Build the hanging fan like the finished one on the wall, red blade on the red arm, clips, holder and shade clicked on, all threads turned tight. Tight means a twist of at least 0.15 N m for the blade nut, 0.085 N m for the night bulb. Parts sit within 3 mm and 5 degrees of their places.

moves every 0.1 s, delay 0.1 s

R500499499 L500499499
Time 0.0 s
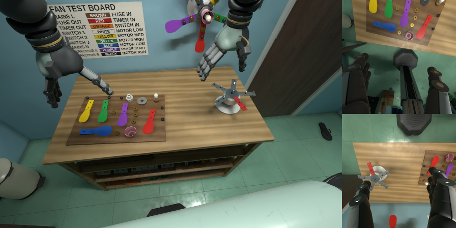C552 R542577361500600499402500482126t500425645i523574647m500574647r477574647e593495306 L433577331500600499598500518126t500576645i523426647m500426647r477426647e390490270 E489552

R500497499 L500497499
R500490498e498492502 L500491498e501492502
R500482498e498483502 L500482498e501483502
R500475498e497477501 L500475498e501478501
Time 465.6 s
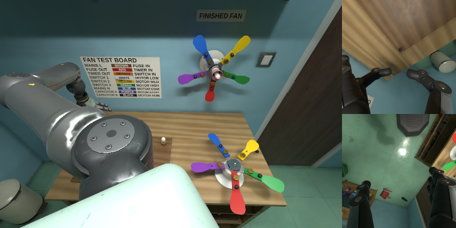C542 R632579221499600499457500590126t500425645i523574647m500574647r477574647e591496159 L384646411492599513426503432029t500524628i523398629m500477630r477397629e403551333 E564542

L498500499500500499500 B474515500
B468518500
B472515500
B485508500
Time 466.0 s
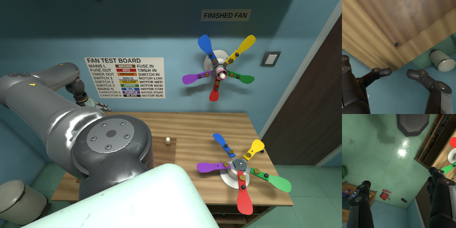C542 R631580221499600499457500590126t500425645i523574647m500574647r477574647e589496158 L383646410493599513426503432029t500524628i523398629m500477630r477397629e401551333 E564542

hold
hold
L511494498
hold
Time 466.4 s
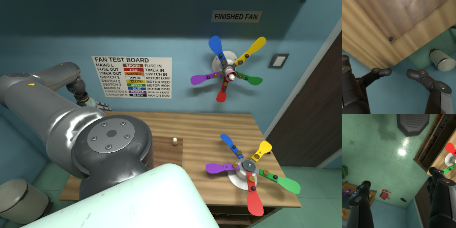C542 R633579220499600499457500590126t500425645i523574647m500574647r477574647e593496159 L385647411493599513426504433029t500524628i523398629m500477630r477397629e404551333 E564542

hold
hold
hold
hold
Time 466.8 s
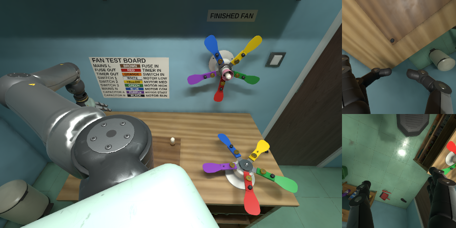C542 R631579221499600499457500590126t500425645i523574647m500574647r477574647e591496159 L384647410493599513426504432029t500524628i523398629m500477630r477397629e403552333 E564542

hold
R503501498
Le501493503
L497500499e503487505
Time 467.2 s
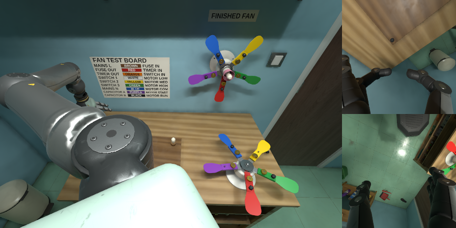C542 R632579221499600499457500590126t500425645i523574647m500574647r477574647e591496159 L384646411493599513426503432029t500524628i523398629m500477630r477397629e402551333 E564542

Le504483506
L499499499e505483506
Le505483505
Le506485506
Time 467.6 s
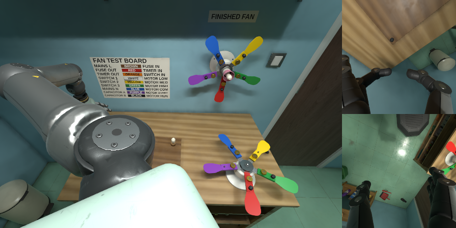C542 R632579221499600499457500590126t500425645i523574647m500574647r477574647e592496159 L384647411493599513426503432029t500524628i523398629m500477630r477397629e405545335 E564542

Le507483506
R499499498 Le508484507
L498499498e508486507
Le509486508
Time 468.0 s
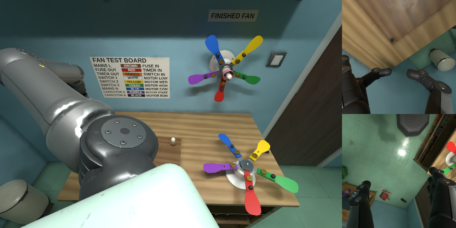C542 R632579221499600499457500590126t500425645i523574647m500574647r477574647e591496159 L384646411493599513426503432029t500524628i523398629m500477630r477397629e407537338 E564542

Le510486508
Le510488508
Le510490508
L499498499e512490510
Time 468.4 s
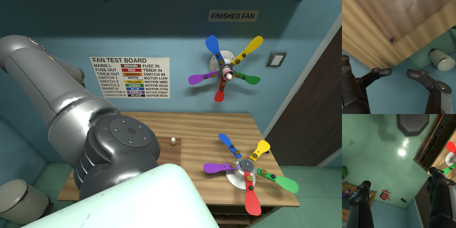C542 R632579221499600499457500590126t500425645i523574647m500574647r477574647e591496159 L384647410493599512426503432029t500524628i523398629m500477630r477397629e411532341 E564542

Le511492509
Le511493509
Le512493509
L499498499e512494509
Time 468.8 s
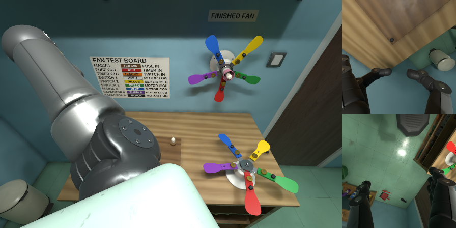C542 R632579221499600499457500590126t500425645i523574647m500574647r477574647e591496159 L384647411493599512426503432029t500524628i523398629m500477630r477397629e416528345 E564542

Le513495510
Le513496510
Le512498510
Le513499510
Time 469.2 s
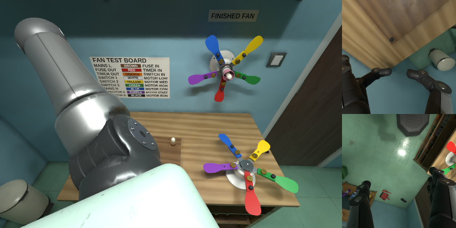C542 R632579221499600499457500590126t500425645i523574647m500574647r477574647e591496159 L384646411493599513427503432029t500524628i523398629m500477630r477397629e422525349 E564542

Le513500510
Le513501510
Le513501509
Le512503509
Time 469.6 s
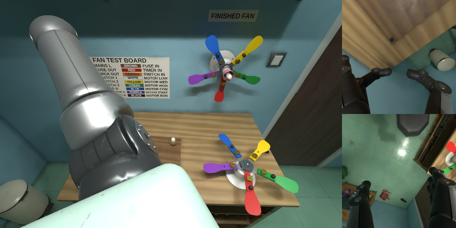C542 R632579221499600499457500590126t500425645i523574647m500574647r477574647e591496159 L384647411493599512427503432029t500524628i523398629m500477630r477397629e427525353 E564542

Le512504509
L500498498e512505510
Le512505509
Le511507509
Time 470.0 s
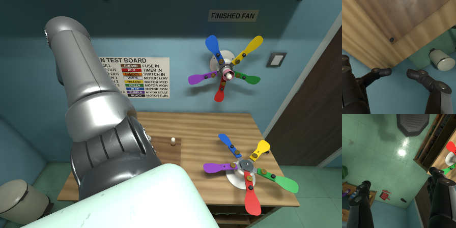C542 R632579221499600499457500590126t500425645i523574647m500574647r477574647e591496159 L384647411493599513427504432029t500524628i523398629m500477630r477397629e432526357 E564542

Le510509509
Le510508508
Le509509507
Le509509507
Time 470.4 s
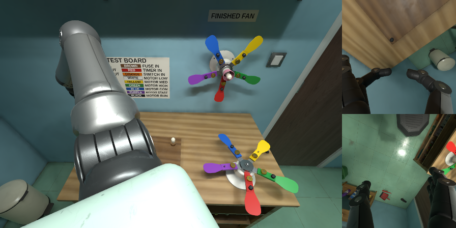C542 R632579221499600499457500590126t500425645i523574647m500574647r477574647e591496159 L384647410493599512427503432029t500524628i523398629m500477630r477397629e437529361 E564542

L500499499e508509506
L502498500e506504504
L507500501499498499500
L512520504498489498500
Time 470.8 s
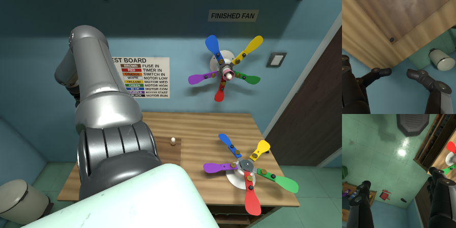C542 R632579221499600499457500590126t500425645i523574647m500574647r477574647e591496159 L384647411493599513427504432029t500524628i523398629m500477630r477397629e441532363 E564542

L515544505497480496500
L516557505496475495500
L515555506496476495500
L513548504497479495500
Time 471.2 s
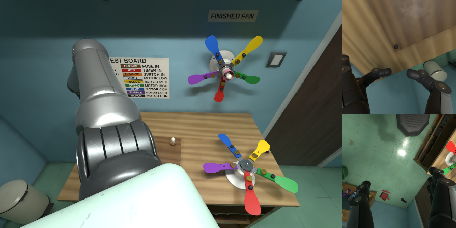C542 R632579221499600499457500590126t500425645i523574647m500574647r477574647e591496159 L390662413496600507447503416029t500524628i523398629m500477630r477397629e437543364 E564542

L510538502499483496500
L506527501500490498500
L503518500500496499500
L501510499
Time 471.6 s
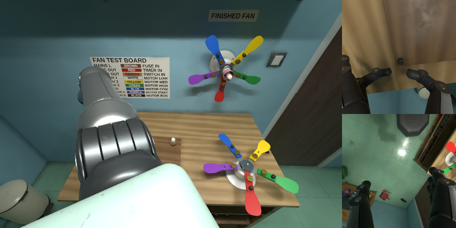C542 R632579221499600499457500590126t500425645i523574647m500574647r477574647e591496158 L395680414500600503469503405029t500524628i523398629m500477630r477397629e435562362 E564542

hold
hold
hold
hold
hold
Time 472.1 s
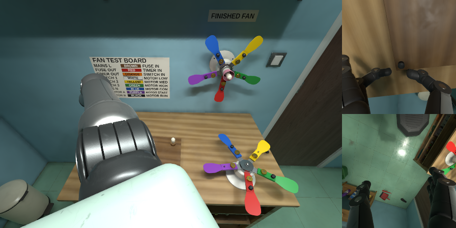C542 R632579221499600499457500590126t500425645i523574647m500574647r477574647e591496158 L395683414501600503471503404029t500524628i523398629m500477630r477397629e435566361 E564542

hold
L499498499
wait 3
L499500498
L498502498
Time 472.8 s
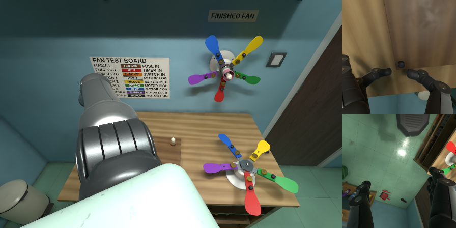C542 R632579221499600499457500590126t500425645i523574647m500574647r477574647e591496158 L395683415501600503471503404029t500524628i523398629m500477630r477397629e434566361 E564542

L498504498
L498504498
L499504497501500500500
L499504498e498502499
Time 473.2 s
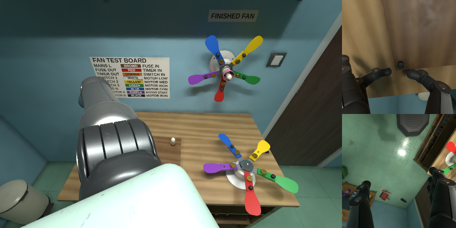C542 R632579221499600499457500590126t500425645i523574647m500574647r477574647e591496159 L394685414501600503471503404029t500524628i523398629m500477630r477397629e434569360 E564542

L500504500e498504498
L499505499e498506497
L500505499
L499504499
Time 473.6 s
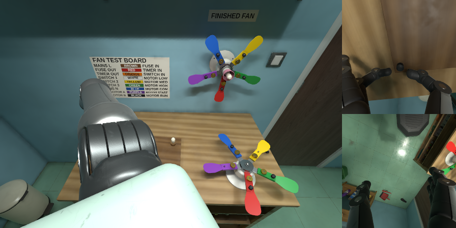C542 R632579221499600499457500590126t500425645i523574647m500574647r477574647e591496159 L394687414501600503471503404029t500524628i523398629m500477630r477397629e433570359 E564542

L500504498
L500504499
L500504499
L500505498
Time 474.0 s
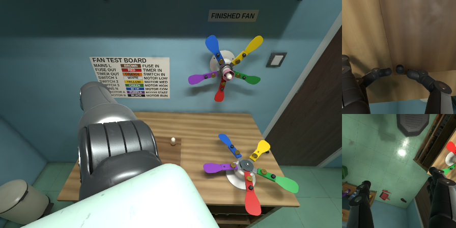C542 R632579221499600499457500590126t500425645i523574647m500574647r477574647e591496159 L394689414501600503471503404029t500524628i523398629m500477630r477397629e433573358 E564542

L500504499
L500498499t500500501
L499498499t500500502
hold
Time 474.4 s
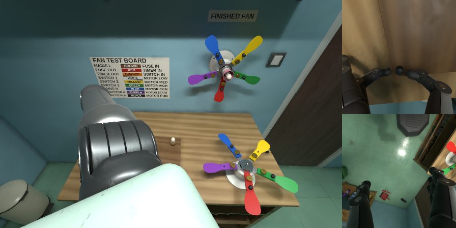C542 R632579221499600499457500590126t500425645i523574647m500574647r477574647e591496159 L394690414500600503471503404029t500524628i523398629m500477630r477397629e432574358 E564542

hold
hold
hold
hold
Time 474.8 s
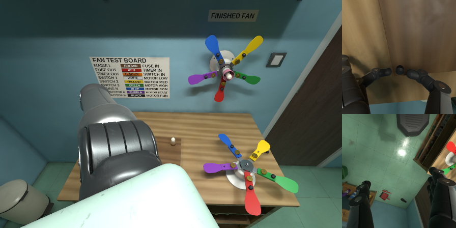C542 R632579221499600499457500590126t500425645i523574647m500574647r477574647e591496159 L394690414501600503471503404029t500524629i523398629m500477630r477397629e432574358 E564542

hold
hold
L501499498
L502499498t500501500
hold
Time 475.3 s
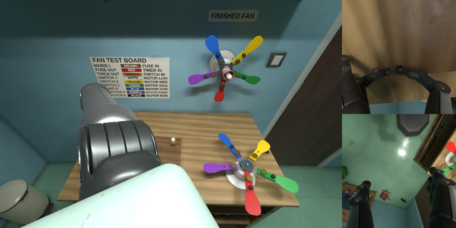C542 R632579221499600499457500590126t500425645i523574647m500574647r477574647e591496159 L394690414500600503471503404029t500524629i523398629m500477630r477397629e433574358 E564542

Lt500501500
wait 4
L501500499
hold
hold
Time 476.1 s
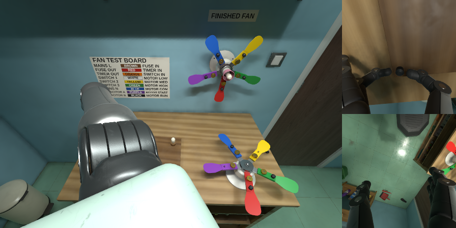C542 R632579221499600499457500590126t500425645i523574647m500574647r477574647e591496159 L395690414501600503471503404029t500524629i523398629m500477630r477397629e433573358 E564542

hold
L500500499500501500500t500497500m500503500
Lt500495500m500505500
hold
Lm500505500
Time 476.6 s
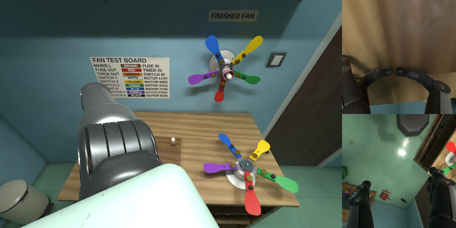C542 R632579221499600499457500590126t500425645i523574647m500574647r477574647e591496159 L395690414501600503470503405024t500522628i523398629m500480630r477397629e433573358 E564542

Lt500497500m500505500
Lm500505500
Lt500497500m500505500
Lt500497500m500505500
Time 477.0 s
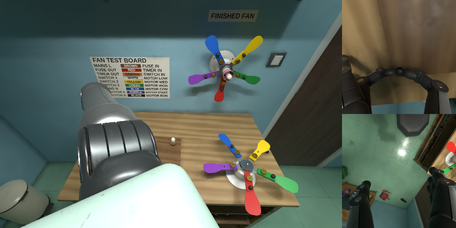C542 R632579221499600499457500590126t500425645i523574647m500574647r477574647e591496159 L395690414501600503470503405016t500519628i523398629m500486631r477397629e433573358 E564542

Lt500501500m500501499
Lt500499500i500502502m500503498r500503502
L500497499t500498499i500506505m500504497r500506505
L500485498t500497499m500506498r500506505
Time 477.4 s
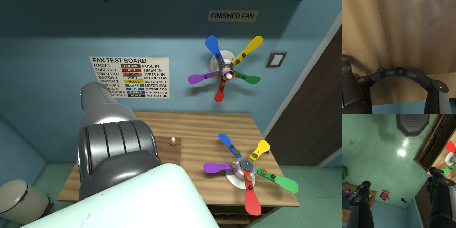C542 R632579221499600499457500590126t500425645i523574647m500574647r477574647e591496159 L395690414501600503470503405014t500519628i523398630m500487630r477399630e433573358 E564542

L503472498500501500500i500506505m500505498r500506505
L516466496501505500500t500496499i500506505r500506505
L530466491501510500500i500507505r500507505
L544471487500515500500m500505498r500507504
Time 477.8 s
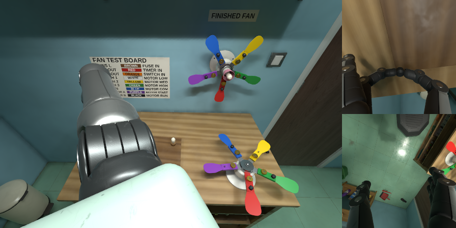C542 R632579221499600499457500590126t500425645i523574647m500574647r477574647e591496158 L400679413501600504465504407013t500518629i523405636m500488630r477406636e436559363 E564542

L555481485499519500500i500503502r500507504e518454505
L562487483499522500500i500504502r500506504e519463504
L563489483499524500500i500504503r500506503e520469503
L561488484500524500500e520473502
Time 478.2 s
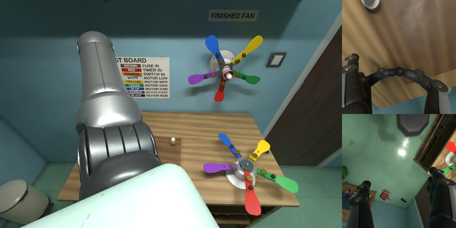C542 R632579221499600499457500590126t500425645i523574647m500574647r477574647e591496159 L424671407501600503438503421013t500518629i523411640m500488630r477413641e443536365 E564542

L561488484500524500500t500497498i500504502
L561488484499525500500i500499499r500501501
L563488484499526500500
L561488485500526500500i500501500e522485501
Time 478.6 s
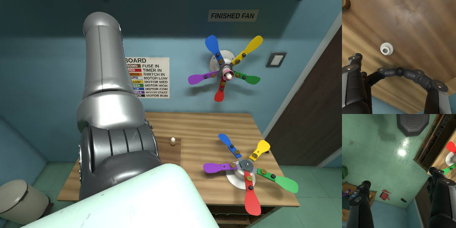C542 R631579221499600499457500590126t500425645i523574647m500574647r477574647e591496159 L451667400502600502414503450012t500518628i523414641m500488630r477417643e451525365 E564542

L563488485500528499500e525486501
L561489484500528500500
L562488482500528500500i500503501
L561488479500529500500e530492501
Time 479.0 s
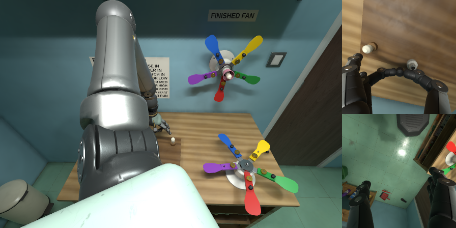C542 R631579221499600499457500590126t500425645i523574647m500574647r477574647e591496158 L478662393502600501401502490012t500518628i523416642m500488630r477418643e461519366 E564542

L560490477500530500500e535494501
L559491474500530499500e539494499
L557492471500529499500e541494497
L555494468500530500500e537498497
